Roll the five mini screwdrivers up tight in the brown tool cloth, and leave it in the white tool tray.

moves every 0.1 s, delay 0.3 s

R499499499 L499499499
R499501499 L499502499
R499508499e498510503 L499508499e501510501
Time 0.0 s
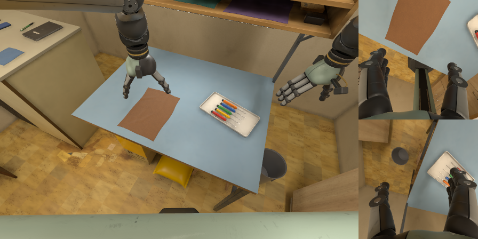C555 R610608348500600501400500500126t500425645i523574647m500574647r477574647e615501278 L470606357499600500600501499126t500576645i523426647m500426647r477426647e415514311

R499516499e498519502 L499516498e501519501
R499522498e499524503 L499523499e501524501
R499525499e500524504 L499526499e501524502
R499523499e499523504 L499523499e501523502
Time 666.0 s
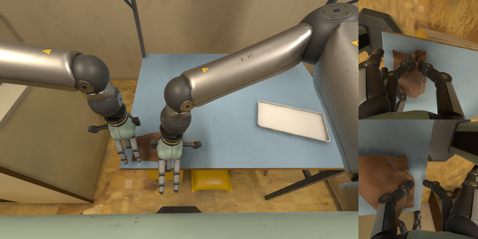C555 R487639302483598490512492401018t500481645i523601631m500517646r477602630e567539322 L457632320502600508488492599000t500507645i523422645m500490646r477422645e390531304

R500500496
R500500494
R501500493
R501500493
R501500493
R501500495
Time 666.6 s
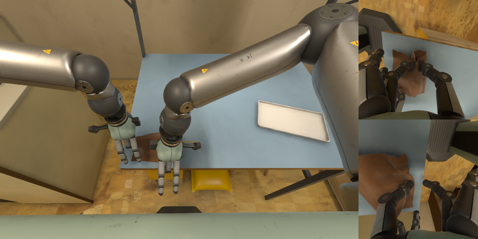C555 R487639301483598490512492401018t500481645i523601631m500517646r477602630e566539322 L457632320502600508488492599000t500507645i523422645m500490646r477422645e390531304

hold
hold
R502495499
R504491499
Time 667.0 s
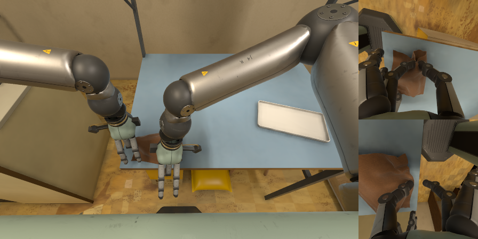C555 R487639299483598490512492401018t500481645i523601631m500517646r477602630e566540322 L457632320502600508488492599000t500507645i523422645m500490646r477422645e390531304

R507488501 L501499499
R511488502499500502500
R517489506499501505500
R522491509499501507500
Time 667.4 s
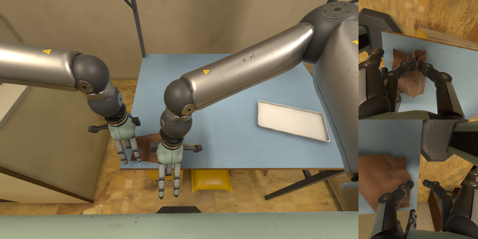C555 R488637299483598490512492401018t500481645i523601631m500517646r477602630e567539322 L457632320502600508488493599000t500507645i523422645m500490646r477422645e390531304

R525493510499501507500
R525494511499501508500
R522497514499500508500
R519500518500500507500
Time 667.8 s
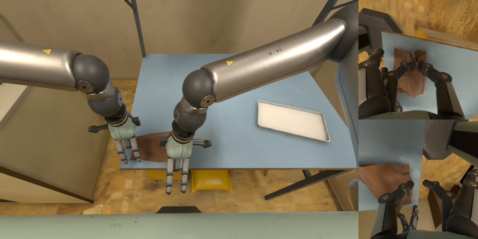C555 R495633301477597489512491401018t500482645i523601631m500517646r477602630e580537319 L457632320502600508488492599000t500507645i523422645m500490646r477422645e390531304

R517503520500501507500
R516504520500501507500e527506485
R513505519500501506500e520506488
R510505518500500506500
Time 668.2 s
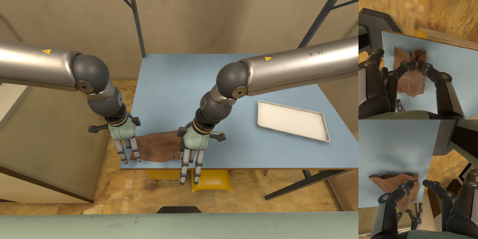C555 R504632308466593488512492401018t500482645i523601631m500517646r477602630e598540312 L457632320502600508488492599000t500507645i523422645m500490646r477422645e389531304

R505507515500500505500
R501507513500501504500
R499509512500501504500
R499508512500500504500
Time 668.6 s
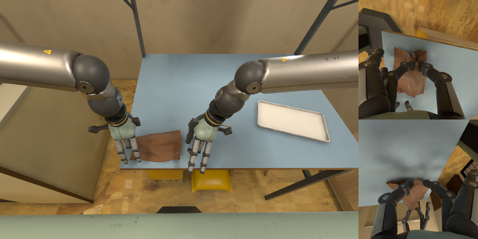C555 R510634317457590488512493401018t500482645i523601631m500517646r477602630e608544307 L457632320502600508488493599000t500507645i523422645m500490646r477422645e389531304

R500505506
hold
hold
hold
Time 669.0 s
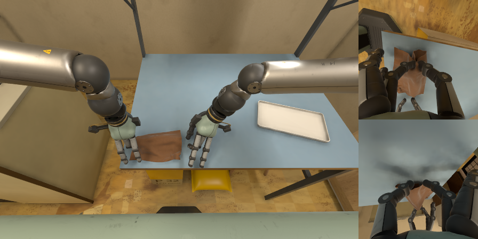C555 R510638322452587488512493401018t500482645i523601631m500517646r477602630e610548306 L457632320502600508488492599000t500507645i523422645m500490646r477422645e389531304

hold
hold
hold
hold
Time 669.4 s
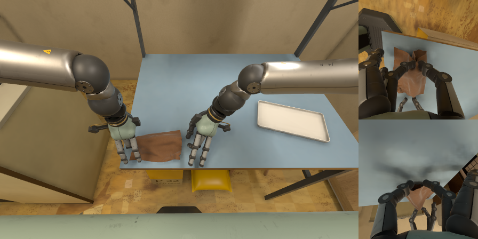C555 R510638323452587488512493401018t500482645i523601631m500517646r477602630e610548306 L457632320502600508488492599000t500507645i523422645m500490646r477422645e389531304

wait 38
R496500498501500500500
R492500497503500499500
R491500496504500498500
R491500496504500498500
R492500497503500498500
R494500498502500498500
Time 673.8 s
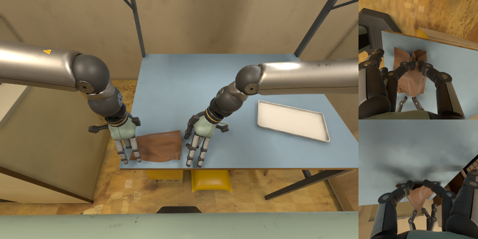C555 R507638322452587490512496401018t500482645i523601631m500517646r477602630e609548307 L457632320502600508488492599000t500507645i523422645m500490646r477422645e389531304

R494500498501500497500
R494499498501500497500
R494499498502500497500
R494499498501500497500
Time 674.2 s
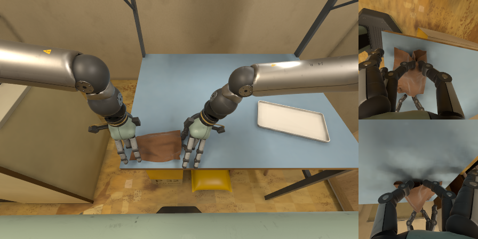C555 R504639322455589494512499401018t500482645i523601631m500517646r477602630e605548309 L457632320502600508488492599000t500507645i523422645m500490646r477422645e389531304

hold
hold
hold
hold
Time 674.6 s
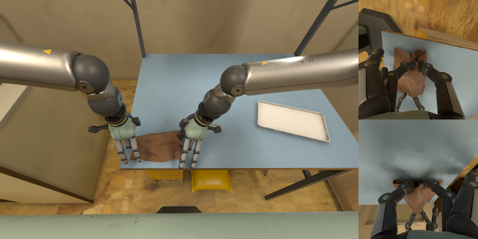C555 R502639321459591495512500401018t500482645i523601631m500517646r477602630e601546312 L457632320502600508488492599000t500507645i523422645m500490646r477422645e389531304

R500500499
hold
hold
R500500499
hold
